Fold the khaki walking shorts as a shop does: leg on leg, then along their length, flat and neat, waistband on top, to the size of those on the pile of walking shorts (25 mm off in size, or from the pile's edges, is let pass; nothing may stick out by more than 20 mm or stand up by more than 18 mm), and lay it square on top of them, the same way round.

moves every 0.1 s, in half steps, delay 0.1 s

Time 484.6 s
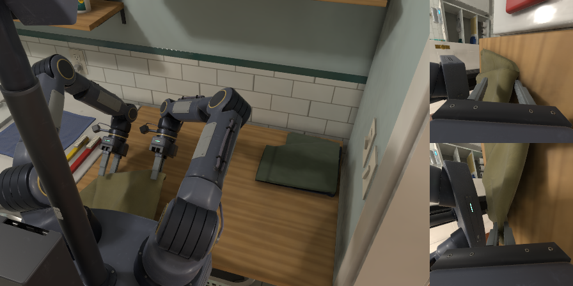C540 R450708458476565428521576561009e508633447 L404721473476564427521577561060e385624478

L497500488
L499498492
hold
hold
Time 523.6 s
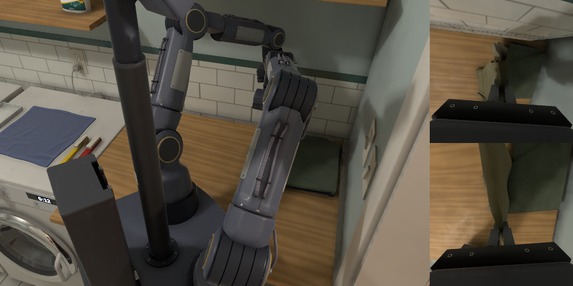C540 R541677481495600502596506471007e536597404 L554677523517598495594482471009e480592488

R531514486499502494500 L531512486
R531514486 L531514486
R530514488500500497500 L531514486502500501500
R530514488498500496500 L530514488
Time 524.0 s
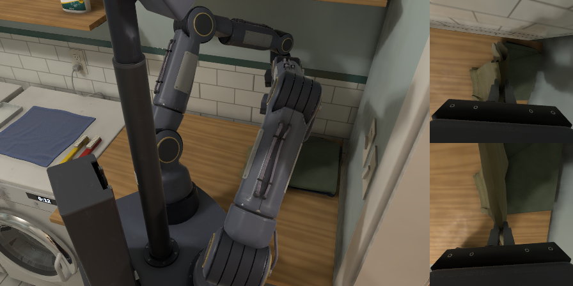C540 R548680479497600501595503470007e538597404 L561680521517598495594482471009e485594489

R530514488499500494500 L530514488
R528514487499500494500 L530514488500500503500
R531516486499500494500 L531514486
R531516486498500496500 L530514488
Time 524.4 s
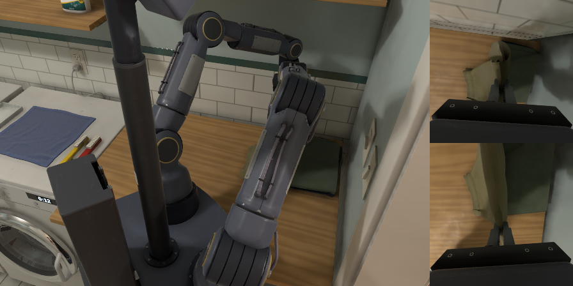C540 R554683477501600500596500471007e540598404 L567683519515599495595484471009e491597490

R530516488498500496500 L528514487502500501500
R528514487 L527514488
R528516487499500494500 L530516488502500504500
R530518488 L530516488
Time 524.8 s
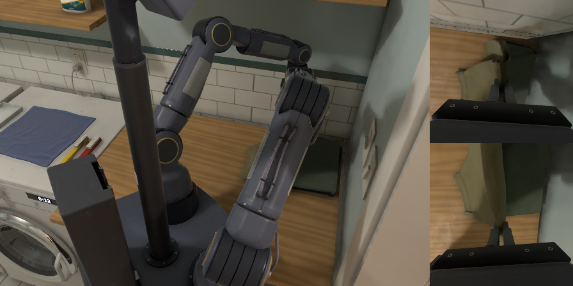C540 R560687475503600499596497471007e542600404 L573687518514599496595486472009e497601489

R530518488498502496500 L530516488
R527516488 L526514490502500501500
R523514490500500497500 L524514489
R520512491 L520512491502502501500
